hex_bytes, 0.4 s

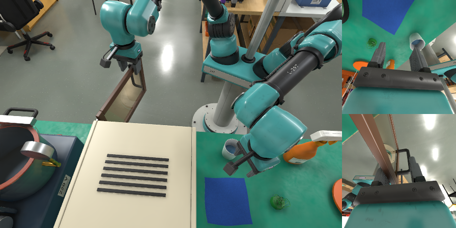R -152 470 535, 2 100 0, -94 2 34, 47. L 231 530 188, 0 100 0, -34 0 94, 59. Camera 1587, 0 83 56, 100 0 0

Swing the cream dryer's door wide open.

8A0B4D7F77F080646480D8E47349957F47F89FB5F5
